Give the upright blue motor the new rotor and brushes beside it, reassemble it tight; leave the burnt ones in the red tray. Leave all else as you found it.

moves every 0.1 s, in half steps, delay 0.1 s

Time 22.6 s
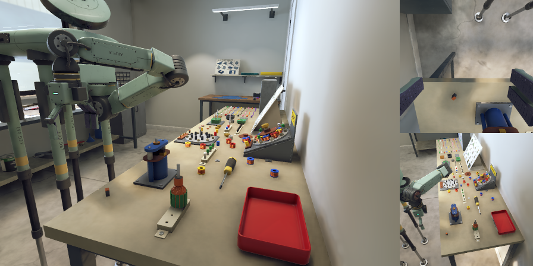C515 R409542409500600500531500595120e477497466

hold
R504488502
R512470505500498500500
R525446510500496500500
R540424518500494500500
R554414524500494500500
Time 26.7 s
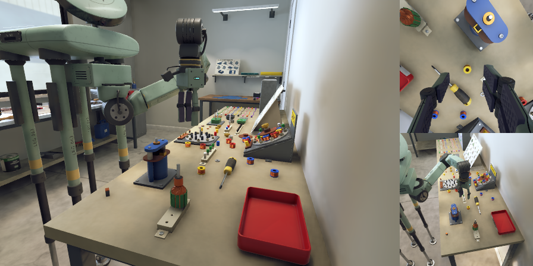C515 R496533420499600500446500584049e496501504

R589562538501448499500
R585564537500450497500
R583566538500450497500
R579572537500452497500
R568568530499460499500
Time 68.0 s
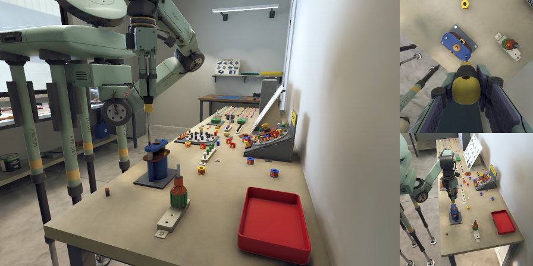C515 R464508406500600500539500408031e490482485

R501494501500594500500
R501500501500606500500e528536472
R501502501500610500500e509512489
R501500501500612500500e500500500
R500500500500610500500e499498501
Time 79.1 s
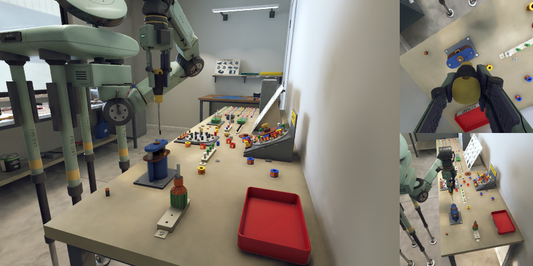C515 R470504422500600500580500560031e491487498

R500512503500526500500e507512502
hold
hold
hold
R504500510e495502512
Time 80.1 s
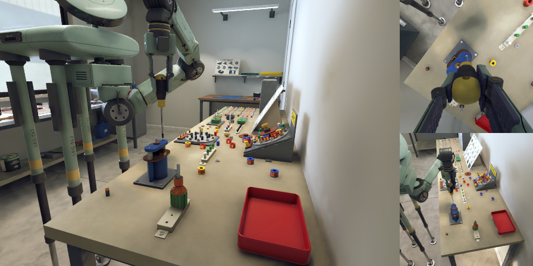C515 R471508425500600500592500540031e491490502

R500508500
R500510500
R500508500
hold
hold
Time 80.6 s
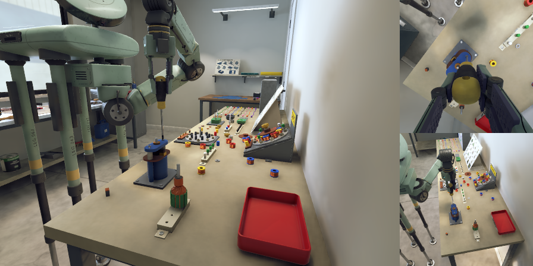C515 R471509426500600500592500540031e491491502

R501508499500452500500
R501508499500404500500e441444542
R501508499500388500500e444450537
R503508500500388500500e475480514
R504508499500386500500e497500503
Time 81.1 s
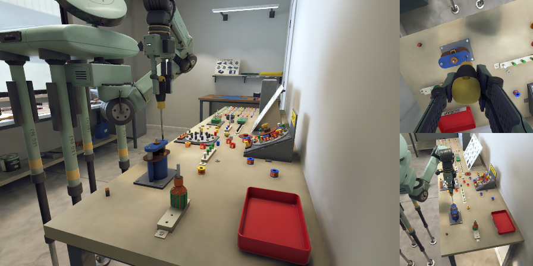C515 R471509426500600500547500588031e483483508

R503506500500384500500e506506500
R501506501500382500500e498500504
R501506501500384500500e495498507
R501506501500384500500e500504503
R501506501500382500500e504506502
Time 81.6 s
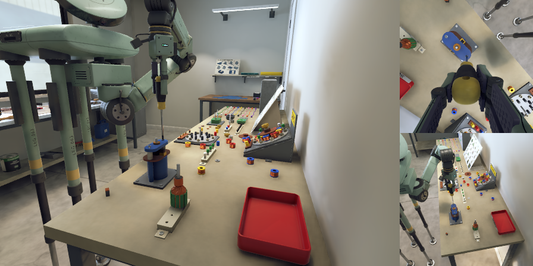C515 R472509426500600500445500584031e482482509

R500506503500384500500e497500506
R499506501500386500500e494498505
R499506501501384499500e497500503
R500506500500384500500e503504500
R500506500500386500500e506506500
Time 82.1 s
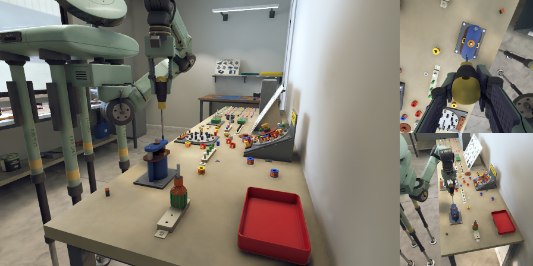C515 R471509426500600500400500491031e481482509

R499506501500384500500e497500503
R497506500500384500500e494496505
R499506499500386500500e499500501
R499506499500386500500e504504499
R499506499500384500500e506506497
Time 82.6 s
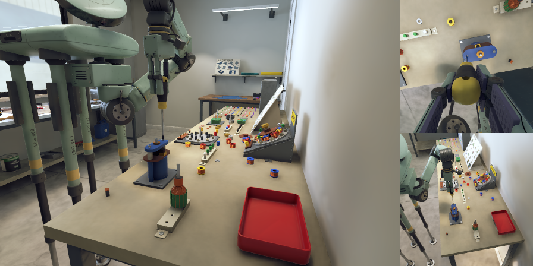C515 R471509426500600500461500408031e481482510

R500506497500386500500e504504499
R500506497500390500500e506506497
R500506497500422500500e500500500
R501504499500458500500
R500498500500496500500
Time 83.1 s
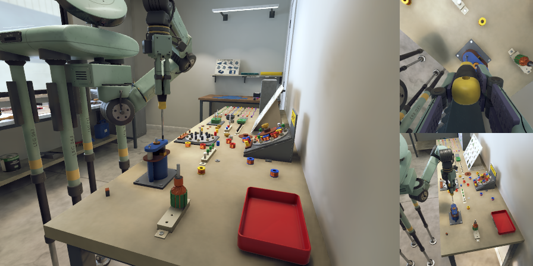C515 R471509426500600500547500412031e481482509

R501492501499528499500
R501490501500566500500
R500496500500596500500e553546466
R501500499500606500500e544542468
R503500500500610500500e522522483
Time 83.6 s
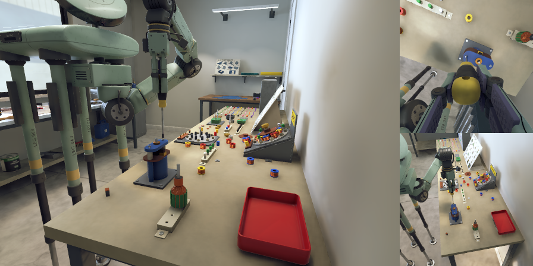C515 R471508426500600500495500400031e488488505

R501498501500610500500e504504496
R501500501500610500500e500500500
R500500500500608500500e500498500
R501500499500608500500e500498500
R501500499500610500500e500500500
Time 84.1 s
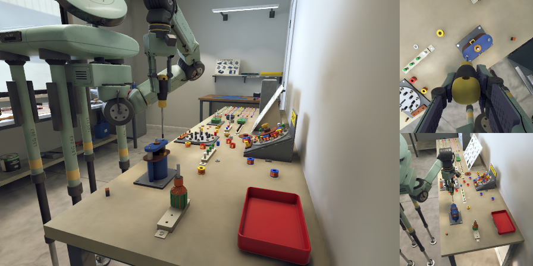C515 R471508426500600500412500453031e491491503

R501500499500612500500e500500500
R501500499500610500500e499498501
R501500499500612500500e500500500
R500498500500610500500e500500500
R499498499500610500500e499498499
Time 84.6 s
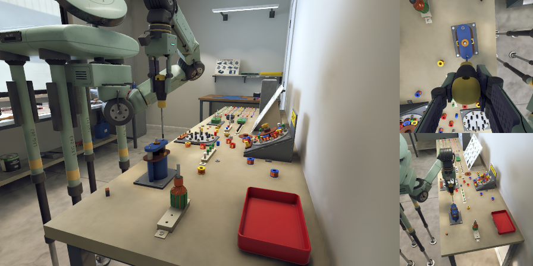C515 R472508426500600500416500554031e491491502

R499500499500608500500e499498499
R500500497500610500500e501500499
R500500497500612500500e501500499
R499500499500612500500e501500499
R497500500500610500500e500500500
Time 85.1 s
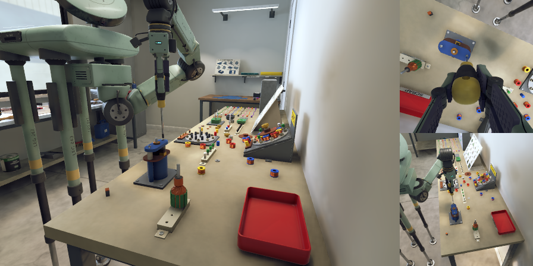C515 R471508425500600500504500600031e491491502

R499500501500610500500e500500500
R500500500500612500500e500500500
R499500499500606500500e500500500
R497506500500576500500e504506499
R499512501500544500500
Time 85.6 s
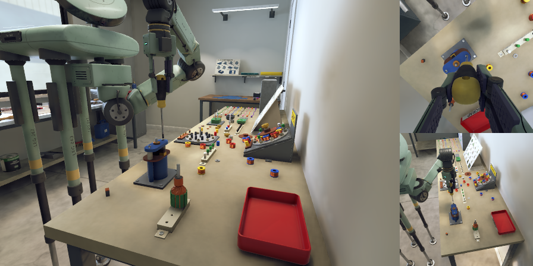C515 R471508425500600500586500551031e491491502

R500510500500518500500e507510499
Re500502503
hold
hold
R503506500500452500500
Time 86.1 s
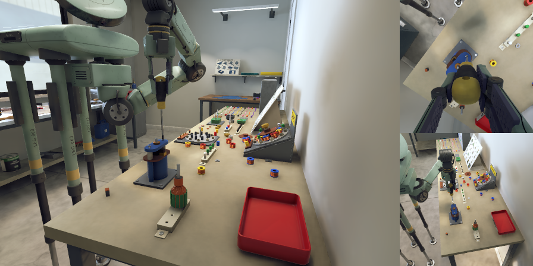C515 R471509425500600500592500539031e493492501

R503506500500404500500e443444544
R503506500500384500500e437442544
R501506499501384499500e465470521
R503506500501386499500e493494504
R503506500500382500500e494496505
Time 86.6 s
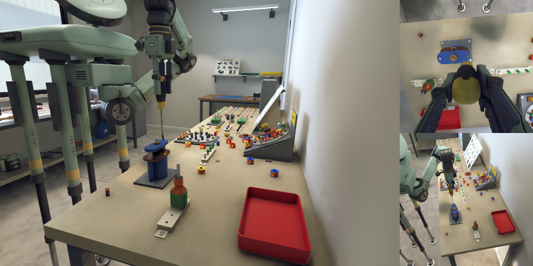C515 R471509425500600500529500596031e483483508

R501506501500382500500e494498505
R501506501501382499500e500502503
R501506501500384500500e504506502
R501504501500382500500e497500506
R500504503500384500500e494498505
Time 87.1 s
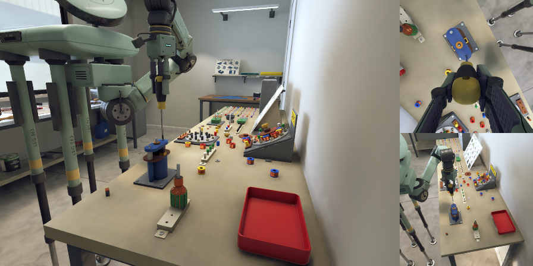C515 R472509426500600500428500569031e482483509

R499504501500384500500e498502504
R499504501500384500500e504504502
R499504501500386500500e506506500
R499504501500382500500e503504500
R497504500500382500500e494498503
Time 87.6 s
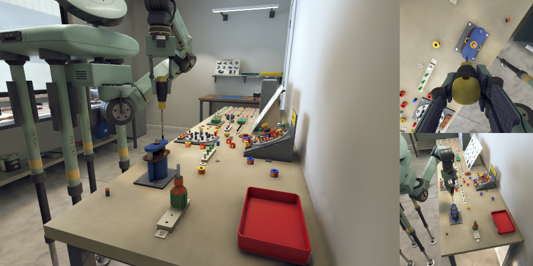C515 R471509426500600500405500470031e482483509

R499504499500384500500e493496504
R499504499500386500500e499498501
R499504499500384500500e503502500
R499504499500382500500e504504499
R499504499500384500500e506506497
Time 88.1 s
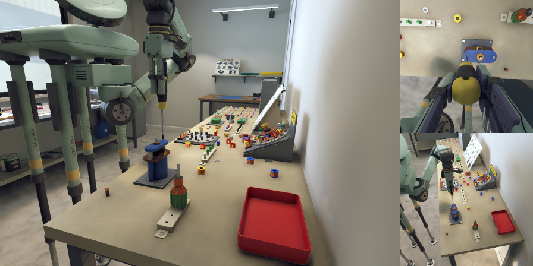C515 R471509426500600500482500402031e481482509

R500504497500390500500e506504497
R500504497500422500500e507506499
R501504499500454500500
R500496500500494500500
R501490501500528500500e523520487
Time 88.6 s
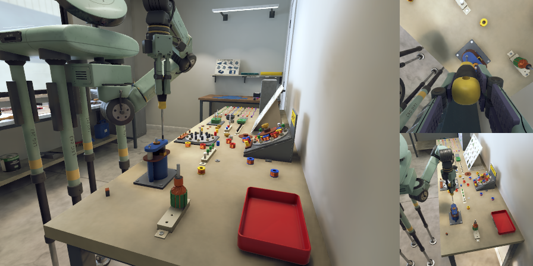C515 R471509426500600500549500413031e482482509

R501492501500566500500e539534478
R501496501500594500500e547542468
R500498500500608500500e537536475
R501500501500610500500e515516489
R501500501500610500500e501502499
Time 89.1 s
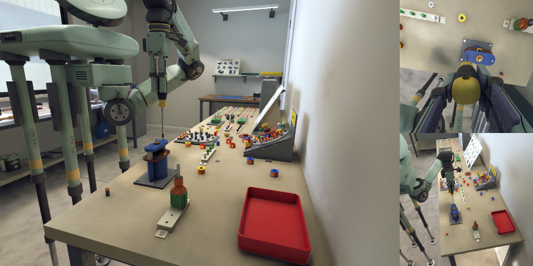C515 R471508426500600500476500403031e491490503

R501500501500612500500e499498501
R501500499500610500500e499498501
R501500499500610500500e500498500
R501500499500610500500e500500500
R501500499500610500500e500500500
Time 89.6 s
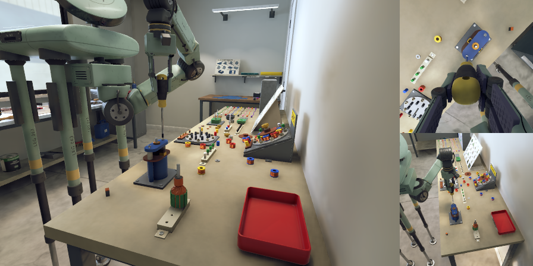C515 R471508426500600500404500473031e491491503

R501500499500610500500e500500500
R501498499500610500500e500498500
R501498499500610500500e500500500
R500500497500610500500e500500500
R500500497500610500500e500500500
